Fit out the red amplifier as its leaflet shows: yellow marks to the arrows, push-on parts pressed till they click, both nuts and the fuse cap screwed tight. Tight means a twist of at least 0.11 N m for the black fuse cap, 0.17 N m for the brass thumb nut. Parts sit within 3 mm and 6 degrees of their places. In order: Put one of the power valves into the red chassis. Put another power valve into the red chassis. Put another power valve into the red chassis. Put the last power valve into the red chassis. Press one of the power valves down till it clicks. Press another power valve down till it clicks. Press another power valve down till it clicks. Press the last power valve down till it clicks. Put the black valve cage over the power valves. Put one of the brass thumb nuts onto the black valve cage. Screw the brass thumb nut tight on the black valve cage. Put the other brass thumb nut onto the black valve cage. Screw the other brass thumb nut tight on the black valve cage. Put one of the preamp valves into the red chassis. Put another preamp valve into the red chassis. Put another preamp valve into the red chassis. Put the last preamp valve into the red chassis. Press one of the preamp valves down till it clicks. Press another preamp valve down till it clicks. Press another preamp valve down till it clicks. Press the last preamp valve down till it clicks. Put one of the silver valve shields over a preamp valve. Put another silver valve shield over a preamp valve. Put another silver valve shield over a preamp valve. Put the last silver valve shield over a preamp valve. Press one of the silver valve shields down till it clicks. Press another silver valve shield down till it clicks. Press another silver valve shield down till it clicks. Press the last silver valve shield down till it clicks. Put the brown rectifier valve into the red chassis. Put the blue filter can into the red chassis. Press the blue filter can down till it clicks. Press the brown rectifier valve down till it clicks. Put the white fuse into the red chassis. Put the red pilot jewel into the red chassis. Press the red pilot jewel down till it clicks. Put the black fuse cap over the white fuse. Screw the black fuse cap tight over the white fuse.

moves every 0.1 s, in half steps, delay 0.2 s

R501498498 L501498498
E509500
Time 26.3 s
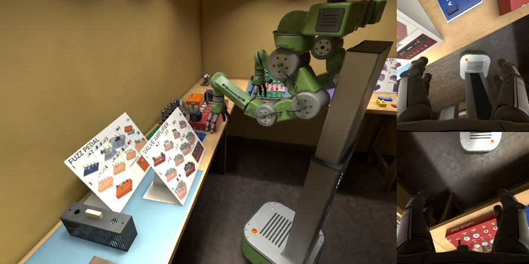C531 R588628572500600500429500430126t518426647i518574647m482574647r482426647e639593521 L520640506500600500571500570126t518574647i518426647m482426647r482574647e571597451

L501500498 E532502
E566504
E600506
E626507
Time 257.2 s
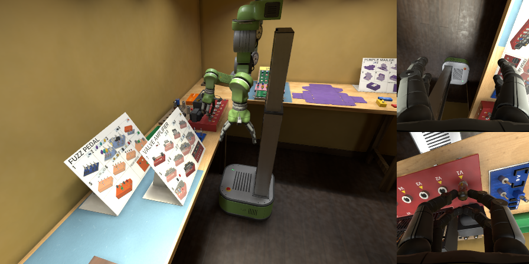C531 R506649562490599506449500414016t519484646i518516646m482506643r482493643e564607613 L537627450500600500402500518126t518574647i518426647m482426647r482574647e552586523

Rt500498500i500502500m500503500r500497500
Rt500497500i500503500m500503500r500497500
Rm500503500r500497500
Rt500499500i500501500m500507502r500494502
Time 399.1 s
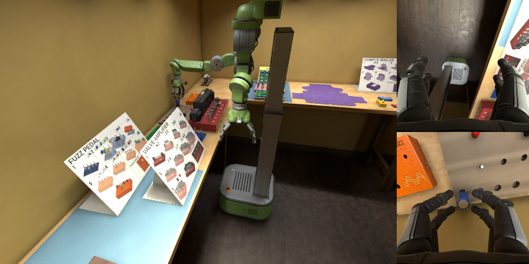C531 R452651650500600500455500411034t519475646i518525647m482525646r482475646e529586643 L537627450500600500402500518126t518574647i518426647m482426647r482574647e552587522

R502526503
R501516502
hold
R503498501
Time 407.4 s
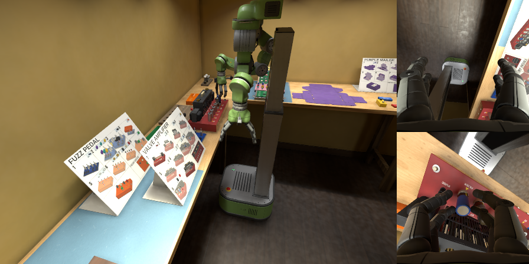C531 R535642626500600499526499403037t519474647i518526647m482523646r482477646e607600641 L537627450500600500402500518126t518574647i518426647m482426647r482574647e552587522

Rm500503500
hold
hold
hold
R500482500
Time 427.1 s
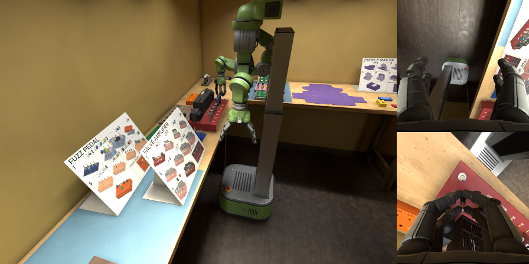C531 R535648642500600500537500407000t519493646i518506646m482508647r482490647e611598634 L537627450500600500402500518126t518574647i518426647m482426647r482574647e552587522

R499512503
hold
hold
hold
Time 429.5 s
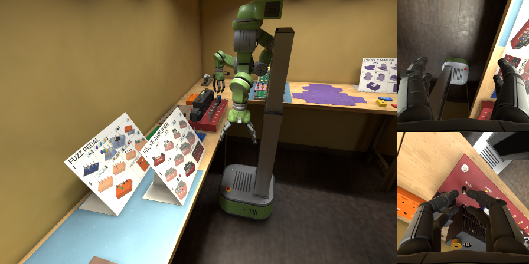C531 R530636641497600500544501410014t519485646i518515647m482515647r482485647e606597635 L537627450500600500402500518126t518574647i518426647m482426647r482574647e552587522

R382460495501438494500
R376492492502432492500
R378522488502432489500
R390554485501446490500
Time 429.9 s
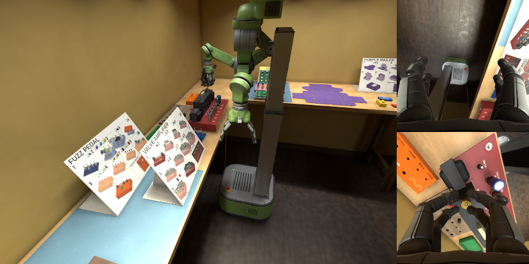C531 R507625640501600500576499435014t519485646i518515647m482515647r482485647e583588637 L537627450500600500402500519126t518574647i518426647m482426647r482574647e552587522

R410578482498464494500
R432602482497484502500
R448614481498500508500
R468608483499512513500
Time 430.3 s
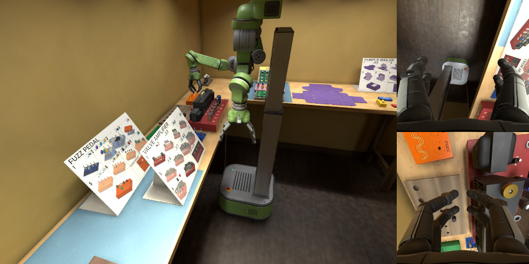C531 R486637637509600501593492464014t519485646i518515647m482515647r482485647e558587637 L537627450500600500402500519126t518574647i518426647m482426647r482574647e552587522

R482590488500516514500
R493566493500514512500
R500542496500508507500
R502522499499504506500
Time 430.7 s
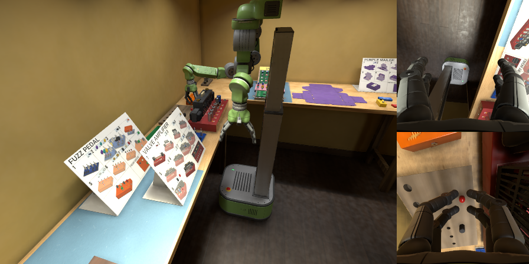C531 R479656633504600501591497459014t519485646i518515647m482515647r482485647e554599636 L537627450500600500402500518126t518574647i518426647m482426647r482574647e552587522

hold
hold
hold
hold
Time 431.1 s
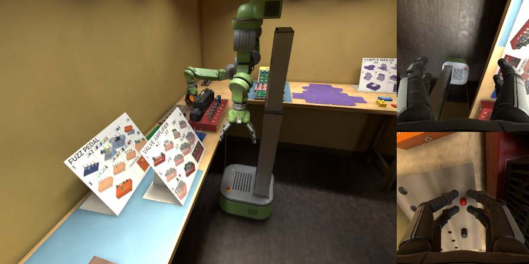C531 R479662633500600500590500456014t519485646i518515647m482515647r482485647e555601636 L537627450500600500402500518126t518574647i518426647m482426647r482574647e552587522

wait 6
R504510502t500496500i500505500m500504500r500496500
R505522504
R505528504
R503524501
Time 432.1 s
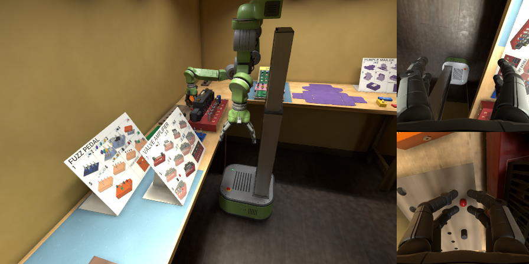C531 R479663633500600500590500456016t519484646i518516647m482516647r482484647e556602636 L537627450500600500402500518126t518574647i518426647m482426647r482574647e552587522

R501514502
hold
R504500502
hold
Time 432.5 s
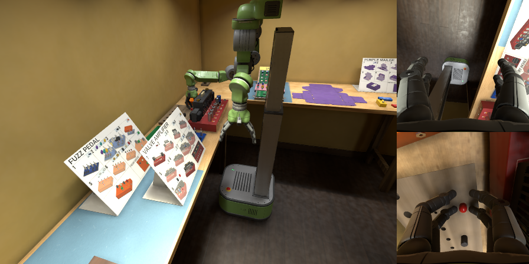C531 R479668633500600500590500456023t519481646i518520647m482519647r482481647e556603636 L537627450500600500402500518126t518574647i518426647m482426647r482574647e552587522

Rt500502500i500496500m500497500r500504500
Rt500504500i500494500m500495500r500506500
Rt500504500m500495500
Rt500504501i500494500m500495500r500506500
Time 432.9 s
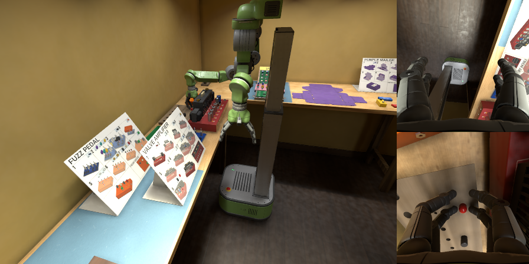C531 R479668633500600500590500456021t519482646i518518647m482518647r482482647e556603636 L537627450500600500402500518126t518574647i518426647m482426647r482574647e552587522

Rt500504500i500494499m500500499r500501499
Rt500505500i500494500m500500499r500501499
Rt500506500i500494500
Rt500505500i500495500
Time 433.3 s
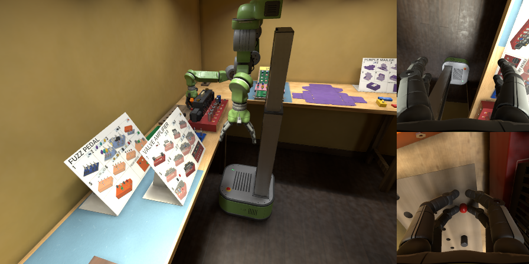C531 R479668633500600500590500456010t519486647i518512647m482516647r482485648e556603636 L537627450500600500402500518126t518574647i518426647m482426647r482574647e552587522

Rt500505500i500495500m500500501
Rt500501499i500498499m500499499r500502499
Rt500504498i500494497m500493498r500508497
Rt500505498i500492496m500491497r500509497
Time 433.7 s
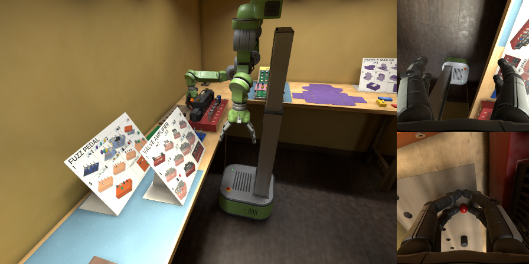C531 R479668633500600500590500456000t519492647i518507647m482517647r482485647e556603636 L537627450500600500402500518126t518574647i518426647m482426647r482574647e552587522

Rt500505498i500492496m500491497r500509497
Rt500502499i500496498m500495499r500505499
hold
hold
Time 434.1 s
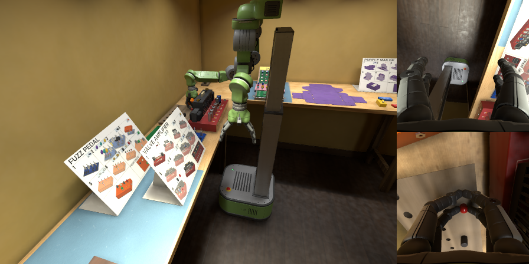C531 R479668633500600500590500456000t519493646i518505646m482516646r482487646e556603636 L537627450500600500402500518126t518574647i518426647m482426647r482574647e552587522

R501496502m500495498r500505498
R502482503499500498500
R505464508498498497500
R511438521494494494500
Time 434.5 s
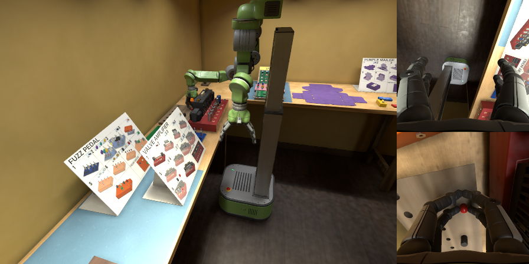C531 R479668633500600500590500456000t519493646i518505646m482516647r482486647e556603636 L537627450500600500402500518126t518574647i518426647m482426647r482574647e552587522

R517414534492494491500
R528398544491498489500
R540394551488506489500t500502499
R556396550488518493500
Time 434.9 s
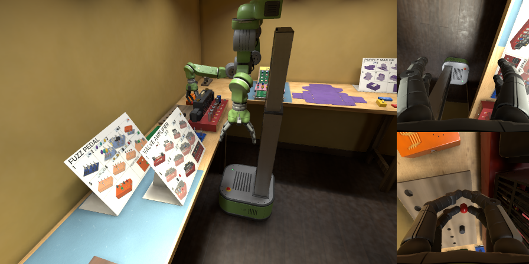C531 R481653638505600496591494458000t519493646i518505646m482517646r482487646e555599637 L537627450500600500402500519126t518574647i518426647m482426647r482574647e552587522

R568406547491528497500
R580428536494522499500
R587452528497512502500
R601482516503496505500
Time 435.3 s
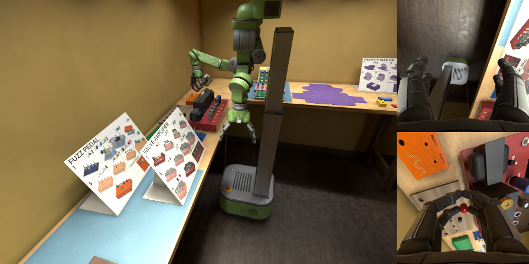C531 R493633647506599488584488447000t519492646i518505646m482517646r482487646e561590641 L537627450500600500402500518126t518574647i518426647m482426647r482574647e552587522

R612504509507482507500i500497499
R623524502510476508500
R623536499512478507500
R622548498509486503500
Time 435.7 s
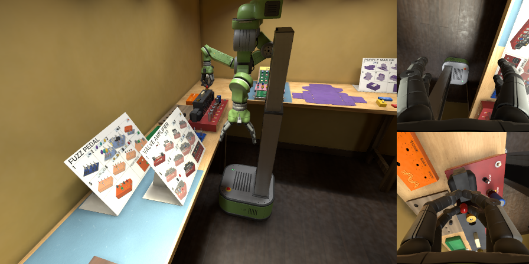C531 R514630650501600490587494452000t519492646i518505646m482517646r482487646e581588638 L537627450500600500402500518126t518574647i518426647m482426647r482574647e552587522

R613556499509494499500
R595562500508502497500
R574560500505506497500
R546550501503506498500
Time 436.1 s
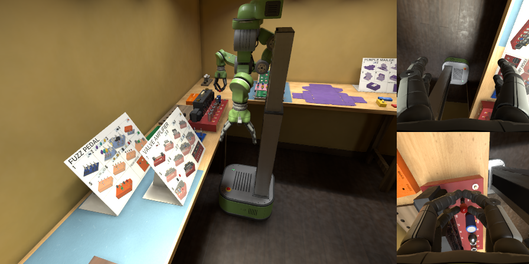C531 R538640650499600497591500459000t519492646i518506646m482517646r482487646e608593630 L537627450500600500402500518126t518574647i518426647m482426647r482574647e552587522

R523536502i500496498
R508522502
R504510502
R501504502
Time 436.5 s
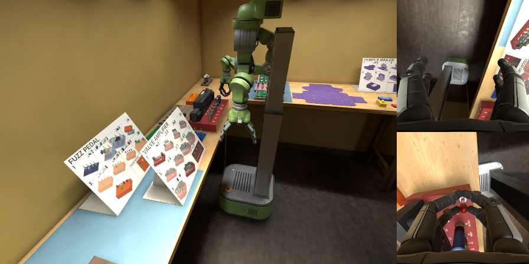C531 R547650650500600499590500456000t519492646i518505646m482516646r482487646e619595625 L537627450500600500402500518126t518574647i518426647m482426647r482574647e552587522

Re493554507
Re493554507
Re493552507
Re493552507
Re493552507
Re494552506
Re494552506
Re493554507
R498500501
Re491554508
Re489554505
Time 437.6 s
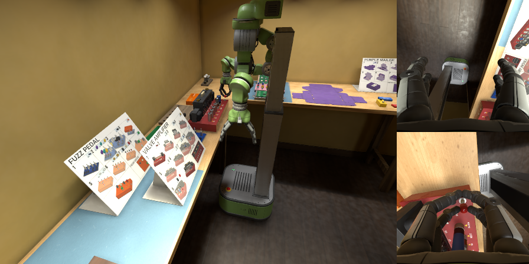C531 R547651650500600500590500456000t519492646i518505646m482516646r482487646e619595625 L537627450500600500402500518126t518574647i518426647m482426647r482574647e552587522

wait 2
R499504503502500499500
R498508504
R499510503e496514500 Le500498500
R499512503500502500500i500497499
